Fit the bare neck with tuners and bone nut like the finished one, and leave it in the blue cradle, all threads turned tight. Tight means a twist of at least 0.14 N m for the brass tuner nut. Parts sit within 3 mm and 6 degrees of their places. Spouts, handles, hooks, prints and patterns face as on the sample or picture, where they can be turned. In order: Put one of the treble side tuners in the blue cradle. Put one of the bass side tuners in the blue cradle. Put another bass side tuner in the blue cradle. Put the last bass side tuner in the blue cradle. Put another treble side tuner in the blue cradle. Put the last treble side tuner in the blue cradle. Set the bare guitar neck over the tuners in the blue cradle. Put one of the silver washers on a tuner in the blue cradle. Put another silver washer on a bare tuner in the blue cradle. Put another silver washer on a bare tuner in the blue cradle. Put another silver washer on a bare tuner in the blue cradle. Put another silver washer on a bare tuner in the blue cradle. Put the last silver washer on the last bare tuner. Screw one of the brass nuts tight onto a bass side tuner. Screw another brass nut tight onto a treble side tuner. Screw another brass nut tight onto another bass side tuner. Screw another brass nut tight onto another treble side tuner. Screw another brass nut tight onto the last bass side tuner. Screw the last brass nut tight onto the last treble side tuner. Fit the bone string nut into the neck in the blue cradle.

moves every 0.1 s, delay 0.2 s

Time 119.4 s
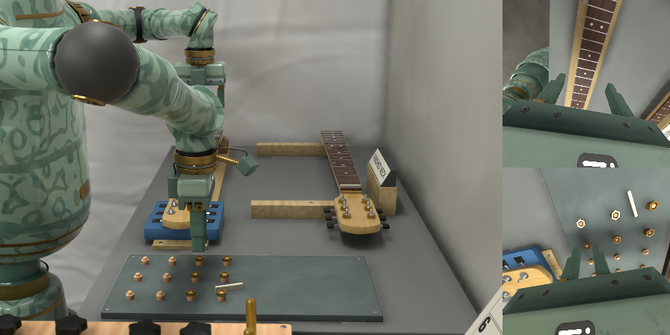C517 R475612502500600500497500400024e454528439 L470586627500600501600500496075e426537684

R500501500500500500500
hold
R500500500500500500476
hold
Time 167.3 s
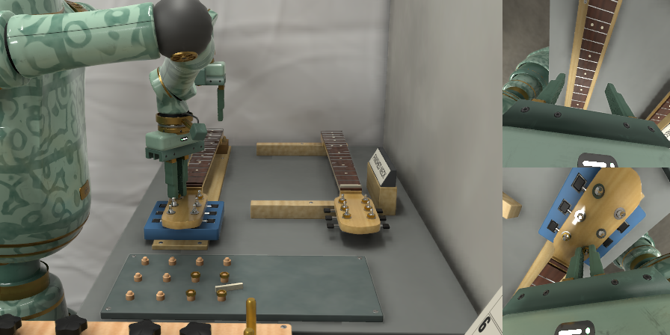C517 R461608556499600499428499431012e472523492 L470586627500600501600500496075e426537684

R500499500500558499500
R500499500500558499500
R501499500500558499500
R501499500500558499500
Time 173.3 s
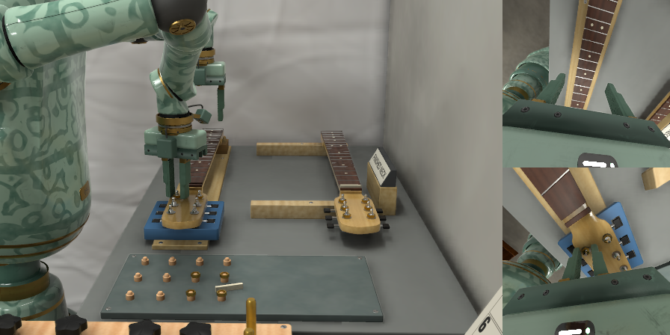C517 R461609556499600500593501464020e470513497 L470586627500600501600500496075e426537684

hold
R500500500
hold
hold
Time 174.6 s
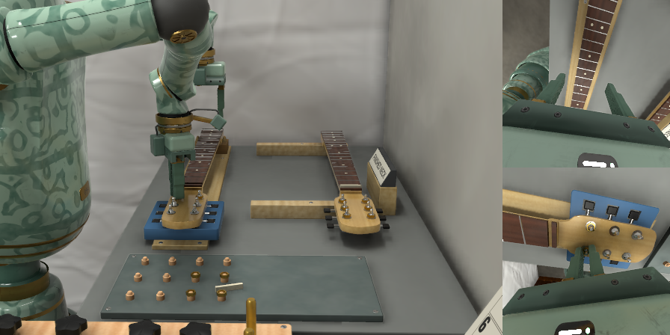C517 R461608556500600499526499403012e471516495 L470586627500600501600500496075e426537684

R500500500500558499500
R500500500500559499500
R500500500500559499500
R500500500501558499500e501516494
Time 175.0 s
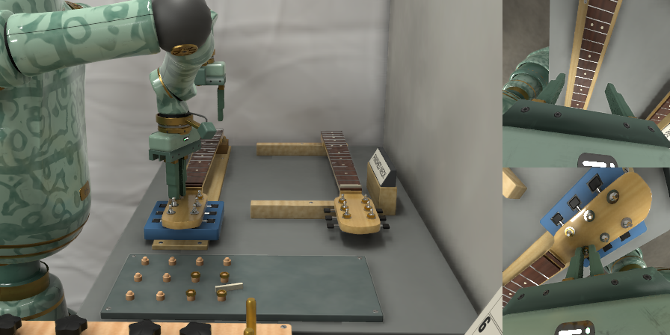C517 R461608556499600499446499416012e472520493 L470586627500600501600500496075e426537684

R501500500500558499500
R501500501500558499500
R501500501500559499500
R501500500500559499500
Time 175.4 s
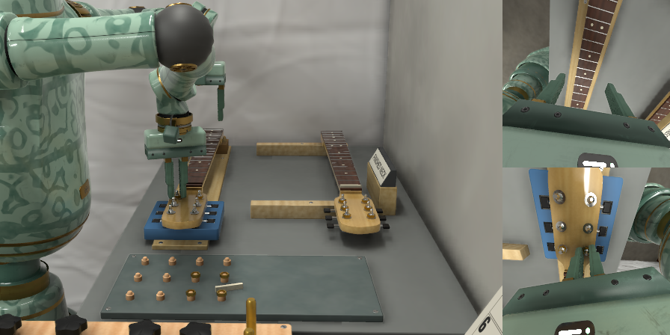C517 R461608556499600499401499484012e473526490 L470586627500600501600500496075e426536684

R501500500500558499500
R501500500500558499500
R501500500500558499500
R501500500500558499500
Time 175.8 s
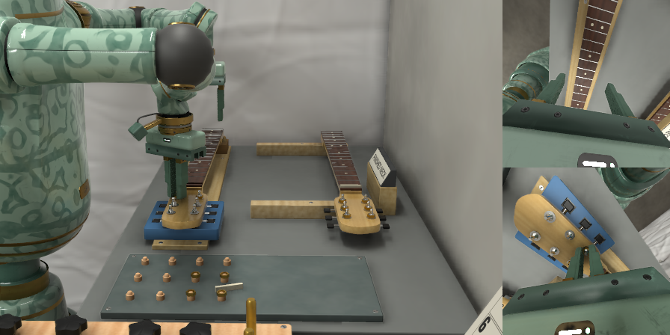C517 R461608556499600499422499563012e473532488 L469586627500600501600500496075e426536684

R501499500500558499500
R501499500500559499500
R501500500500559499500
R501500500499558499500
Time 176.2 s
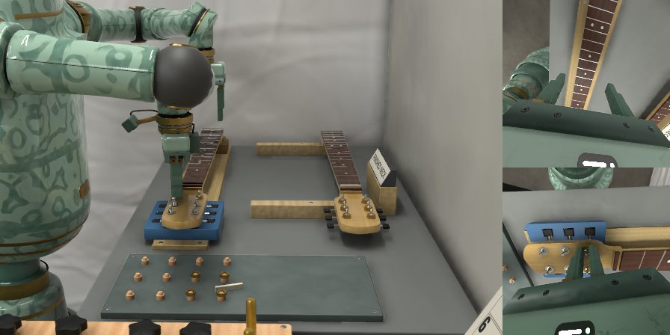C517 R461608556499600500494500600012e472540486 L470586627500600501600500496075e426536684

R501499500499558499500e496522499
R501499500500558499500
R501499500500559499500
R501499500500558499500
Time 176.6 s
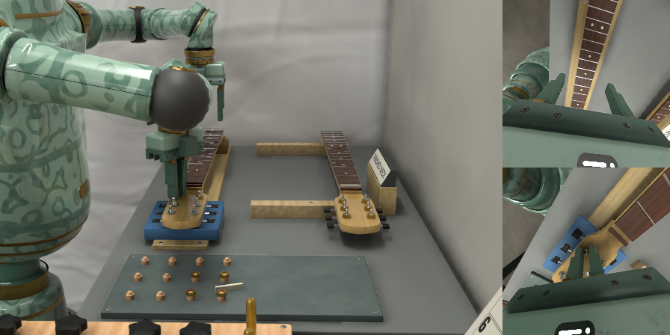C517 R461608556499600499570501571012e471548485 L469586627500600501600500496075e426536684

R501499500500558499500
R501499500500554499500
R500499500500535499500
R500499500500514499500
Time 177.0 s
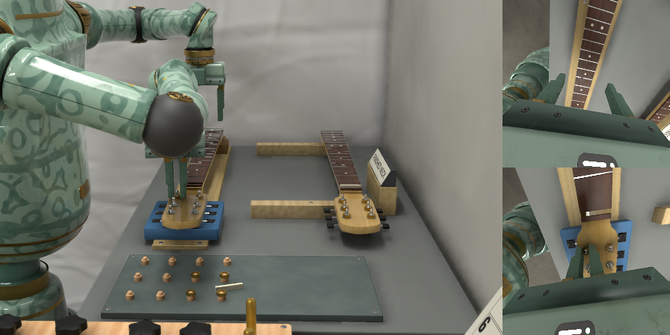C517 R461608556499600499600501495012e469557484 L470586627500600501600500496075e426537684

hold
hold
R501499500500499500510
R501499500500499500508
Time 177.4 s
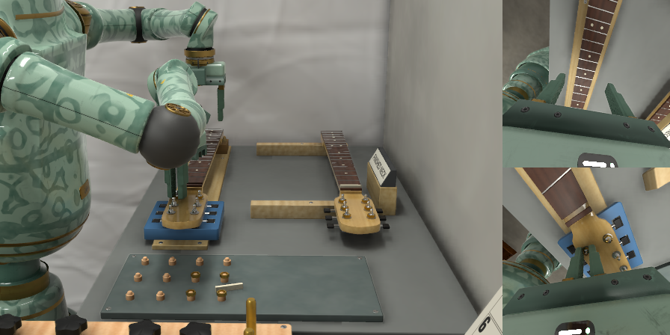C517 R461609556500600499593500464012e467560485 L470586627500600501600500496075e426537684

R500499500
R499500500500500500500
R499500500500496500500
R499500500500477500500
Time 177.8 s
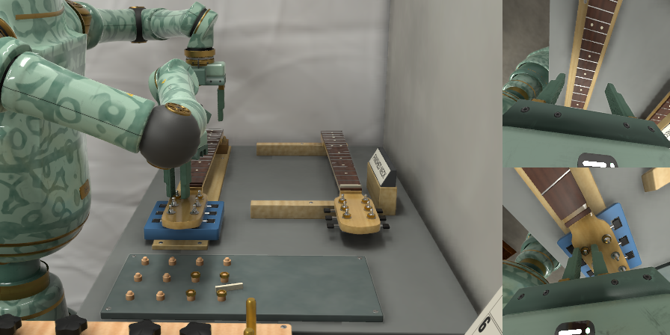C517 R462608556500600500594500465020e467560485 L470586627500600501600500496075e426537684

R499499500500456500500
R500499500500444500500
R500499500500442501500
R499500500500442501500
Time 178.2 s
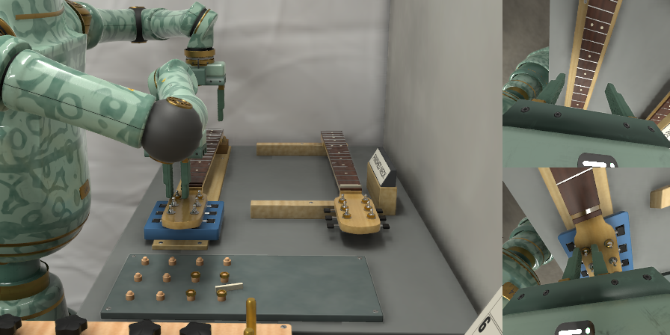C517 R461608556500600500600500495020e469557485 L470586627500600501600500496075e426537684

R499500500500442500500
R499499500500442500500
R500499500500442500500
R500500499500442501500
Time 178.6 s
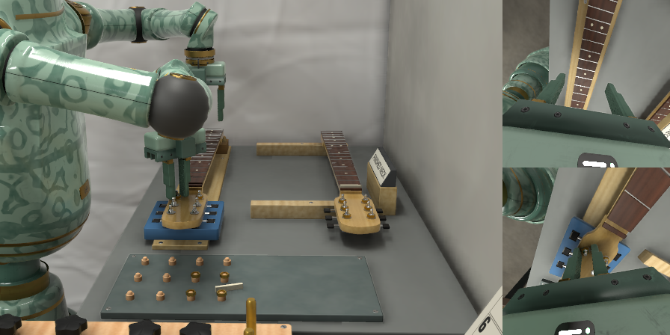C517 R461609557500600500570501571020e471548485 L470587627500600501600500496075e426537684

R500500499500442501500
R500499500500442500500
R499499500500441500500
R499499500500441500500
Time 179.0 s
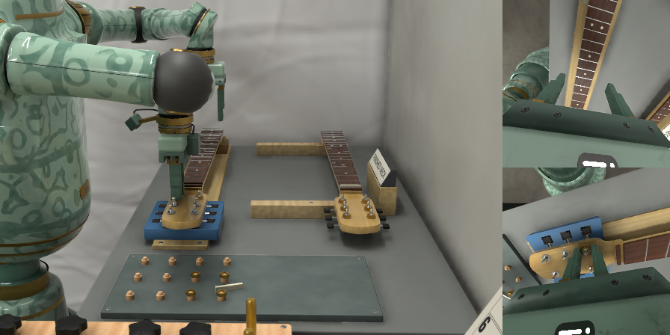C517 R461609556499600499495501600020e472539486 L470586627500600501600500496075e426537684

R500499500500442501500
R500499500500442501500
R500500500500442500500
R499500499500442500500
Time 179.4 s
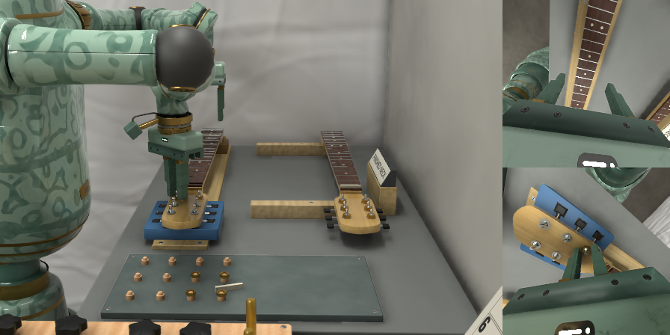C517 R461608556500600499422500562020e473532488 L470586627500600501600500496075e426537684

R499499499500442501500
R500499500500442501500
R500500500500446500500
R500500500500465500500
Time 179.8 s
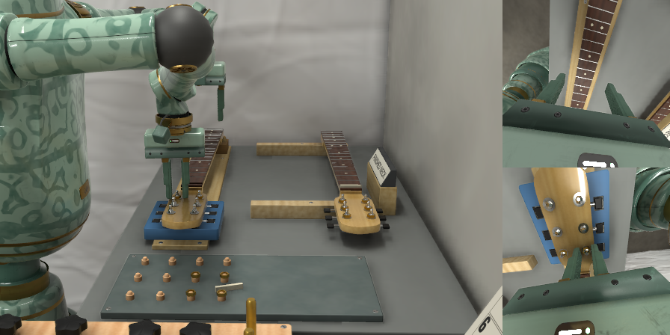C517 R461608556499600499401499484020e473525491 L470586627500600501600500496075e426537684

R499499500500486500500
R500499500
R500499500500500500480
hold
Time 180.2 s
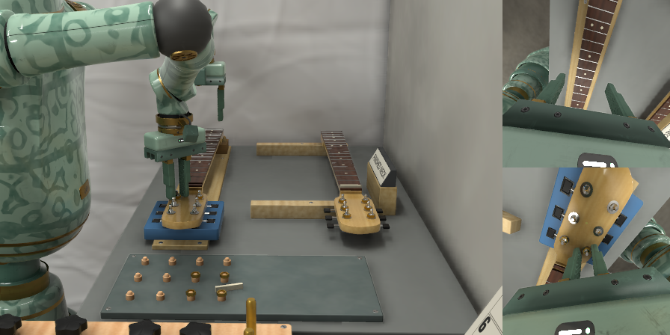C517 R461609556500600499423499437020e472522492 L470586627500600501600500496075e426537684

R500500500
hold
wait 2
R500500500500523500500e501508497
R500500500500547500500
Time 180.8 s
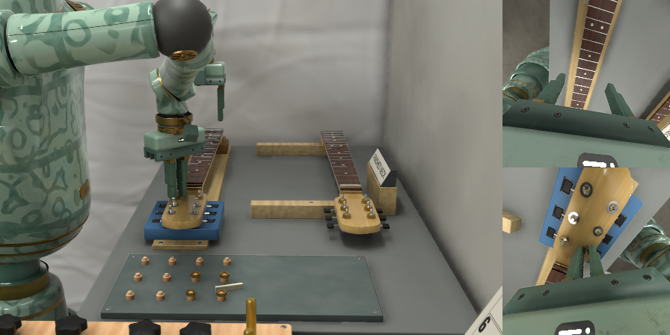C517 R461608556500600499423499437012e472521492 L470586627500600501600500496075e426537684

R500500500500558500500
R500500500500558499500
R500500500500558499500
R500500500500558499500
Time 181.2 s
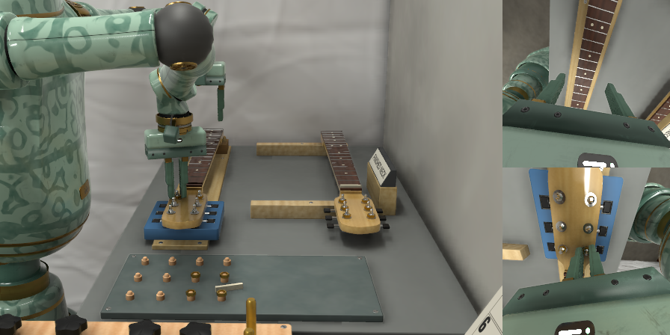C517 R461608556499600499401499484012e473526490 L470586627500600501600500496075e426537684

R501500500501558499500
R501500500501558499500
R501499500500558499500
R501499500500558500500
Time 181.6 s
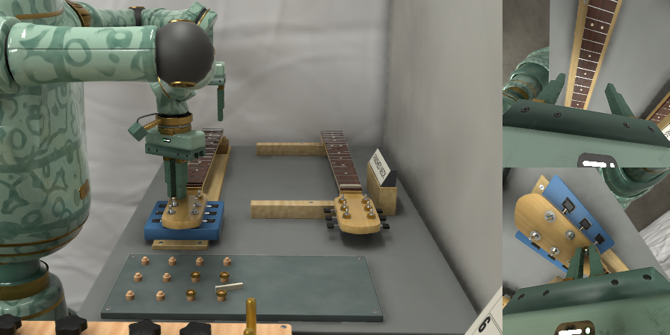C517 R461609556499600499422500562012e473532488 L470586627500600501600500496075e426537684

R501499501500558499500
R501499501500558499500
R501499500500558499500e497522496
R501499500500558499500
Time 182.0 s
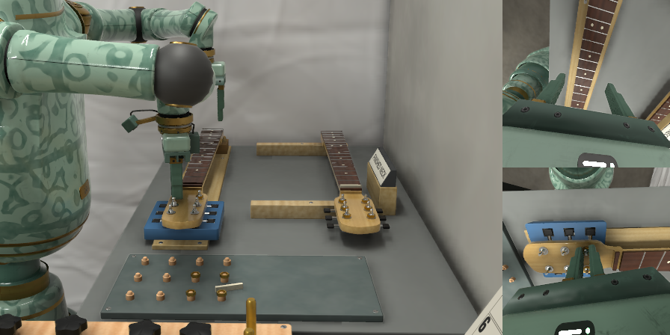C517 R461609556499600499493500600012e473539486 L470586627500600501600500496075e426537684

R501499500500558499500
R501499500500556499500
R501499500500547499500
R501499500500534499500
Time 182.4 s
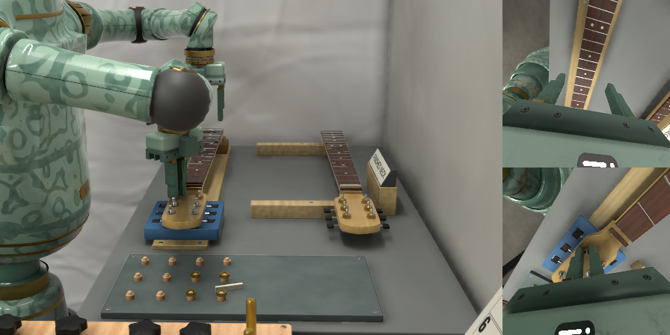C517 R461608556499600499569501572012e471548485 L470586627500600501600500496075e426537684

R501499500500519500500
hold
hold
R501500500500520499500
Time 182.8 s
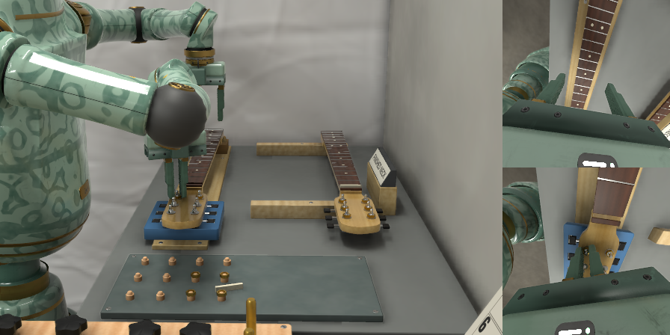C517 R461608556499600499595501530012e470553485 L470586627500600501600500496075e426537684

R501500500500536499500
R501499500500529499500
R501499500500513500500
hold
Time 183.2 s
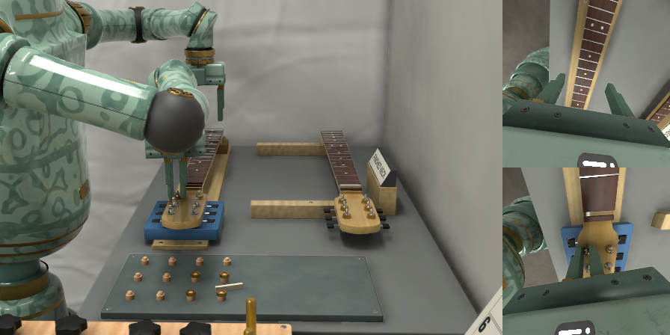C517 R461608556499600499600501505012e469555485 L469586627500600501600500496075e426537684

hold
R501499501501500499510
R501499501501500499509
R500500500500500500500
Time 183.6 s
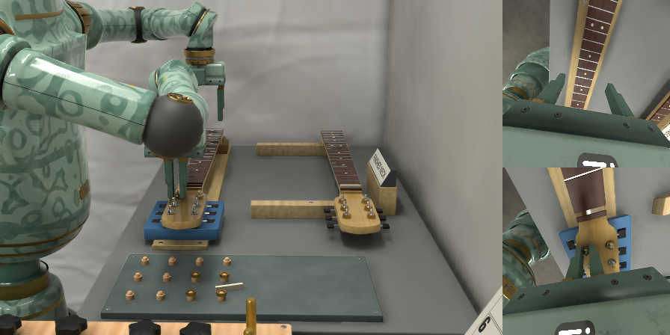C517 R461608556499600499600501494012e469556485 L470586627500600501600500496075e426537684

R499500500
R499500500500496500500
R499499500500477500500
R499499500500456500500
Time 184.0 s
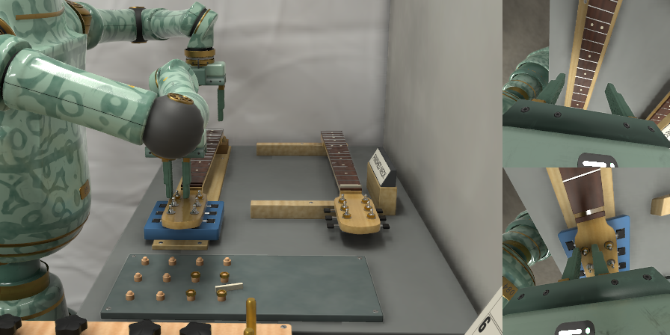C517 R461608556499600500600501494021e469556484 L470586627500600501600500496075e426537684

R499499500500444500500
R500500500500442500500
R500500499500442501500
R500499499500442501500
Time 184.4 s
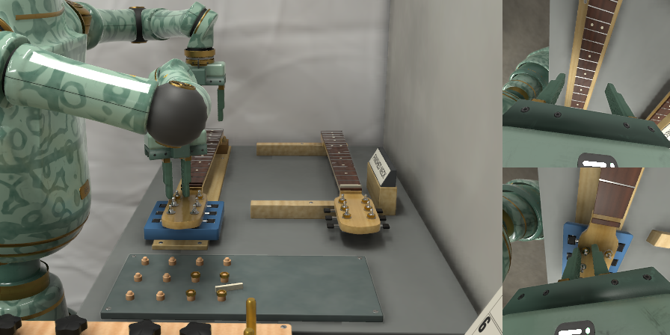C517 R461608557500600500589500545021e470551485 L470586627500600501600500496075e426537684

R500499500500441500500
R499499500500441500500
R499500500500442500500
R500500500500442500500
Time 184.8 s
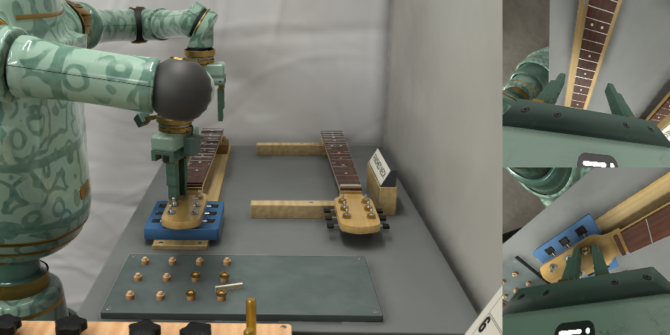C517 R461608556499600500526501597021e472542486 L470586627500600501600500496075e426537684

R500499500500442501500
R500499500500442501500
R500499500500442500500
R499500499500442500500
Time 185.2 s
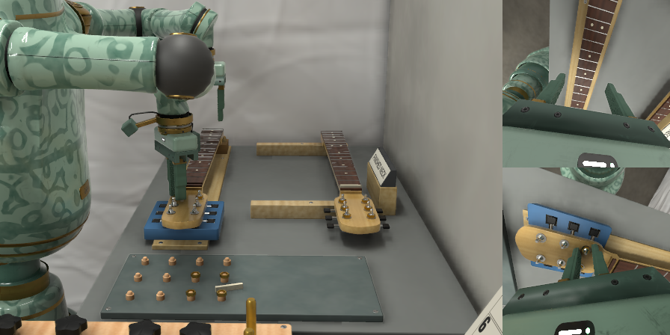C517 R461609556499600499446500584021e473534488 L470586627500600501600500496075e426537684

R499500500500442501500
R500499500500441501500
R500499500500441500500
R499497499500445500500
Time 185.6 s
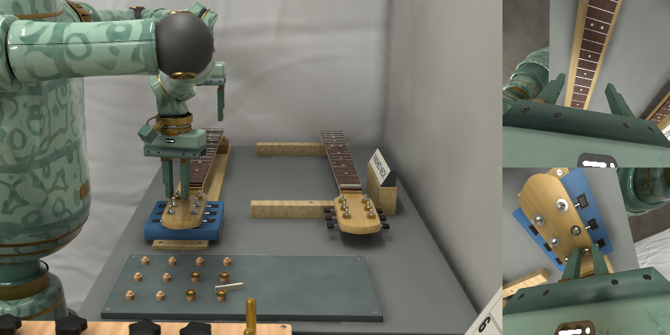C517 R461609556499600499401500516021e473527490 L470586627500600501600500496075e426537684

R500486495500459501500
R502476489500474501503
R506480471500481500500
R509492454500482500500
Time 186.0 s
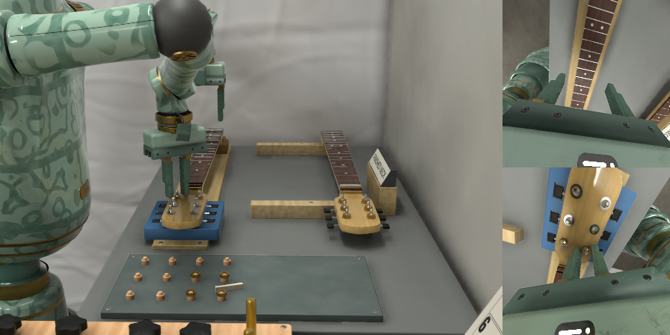C517 R461606556500600499417499445021e472520491 L470587627500600501600500496075e426537684

R511499444500481500500
R511501443500480500500
R511503443500480500500
R511506444499480501500
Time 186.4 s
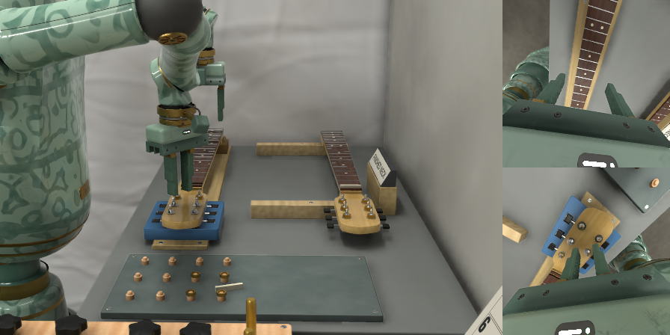C517 R465602539500600500435500424024e469514475 L470586627500600501600500496075e426537684

R511509444499480500500
R511512444499480500500e477503455
R511513444499480500500e473513453
R511513445499480500500e471522454
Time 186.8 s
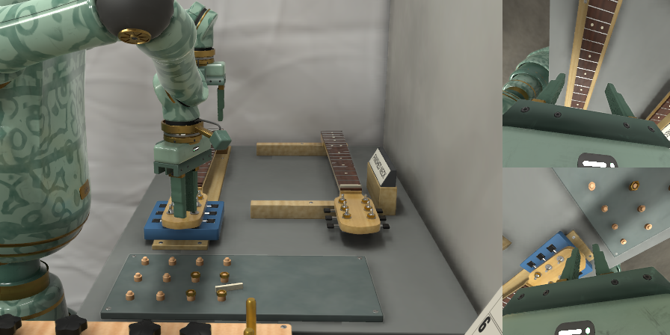C517 R469604516499600500460500408024e462512454 L470586627500600501600500496075e426537684

R510512448499481500500e468526456
R509510454499484500500e471524466
R506506471499490500500e482515481
R502503489
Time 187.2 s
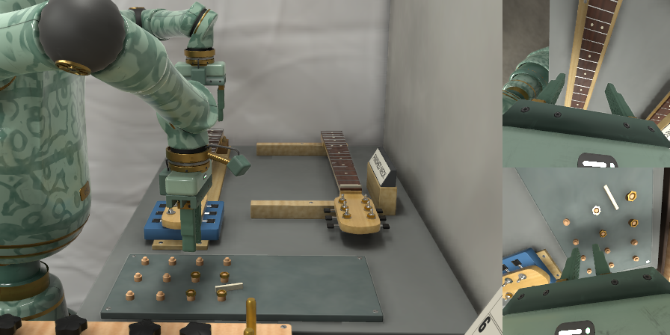C517 R474609494499600500487500401024e449519435 L470586627500600501600500496075e426537684

hold
hold
R499510500500500499500
R499518501500499499500
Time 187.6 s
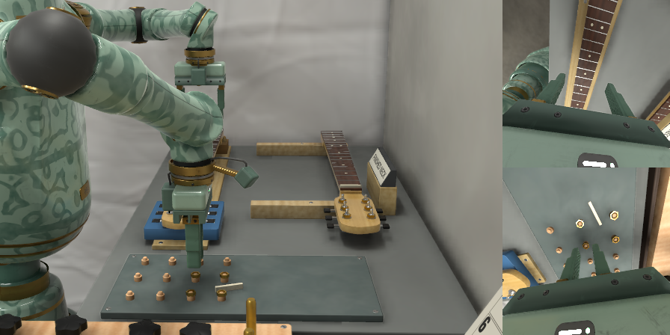C517 R475611486499600500496500400024e444523430 L470586627500600501600500496075e426537684

R500516501
R500507501500499500500
hold
hold
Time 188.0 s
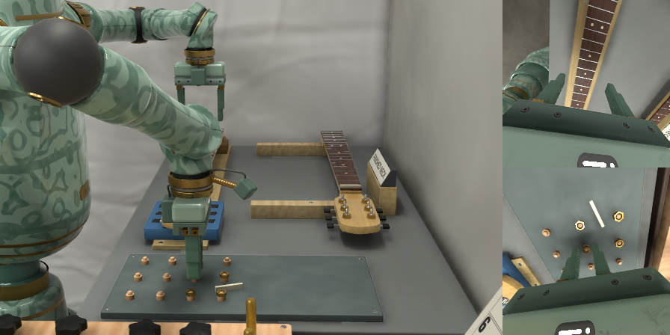C517 R475616487500600500497500400024e446526430 L470586627500600501600500496075e426537684

R500499500500500500476
hold
hold
hold
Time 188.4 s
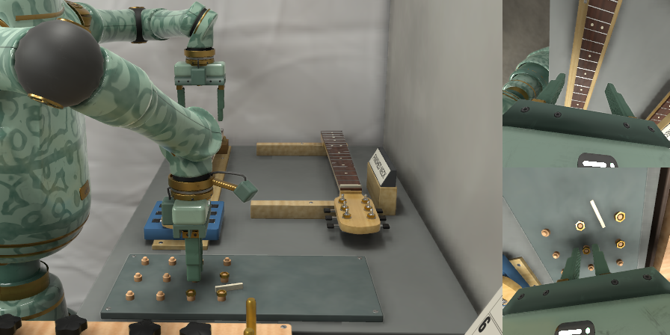C517 R475616487500600500498500400012e446526431 L470586627500600501600500496075e426537684

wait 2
R500485500500494500500
R499472502500487500500
R498473515500483500500
R497484529500481500500
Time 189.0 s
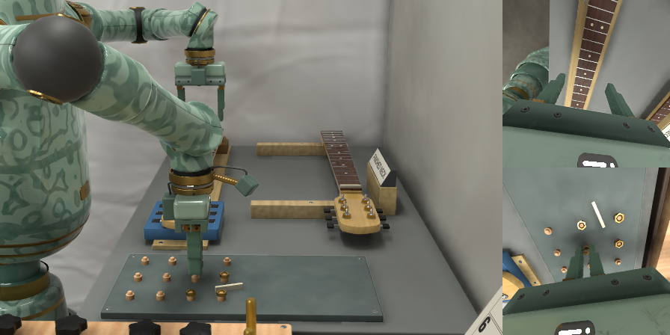C517 R475613487500600500503500400012e445525430 L470587627500600501600500496075e426537684

R498492539500480500500
R498495543500481500500
R497495544500481500500
R496495544501481500500
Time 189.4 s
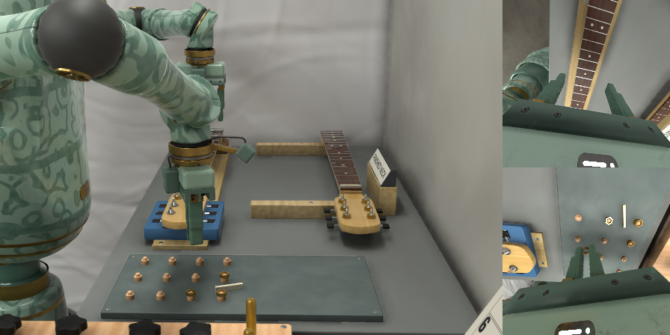C517 R474606499500600499530499405012e451519436 L470587627500600501600500496075e426537684

R496495543501481500500
R497496543500481500500
R498496543500481500500
R497495544500481500500
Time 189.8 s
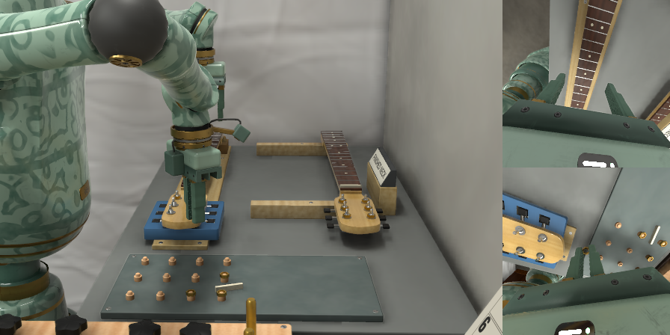C517 R473604517500600500555500416012e461518451 L470586627500600501600500496075e427537684

R497495543501481500500
R497496542501481500500
R497500538500482500500
R498503531500483500500
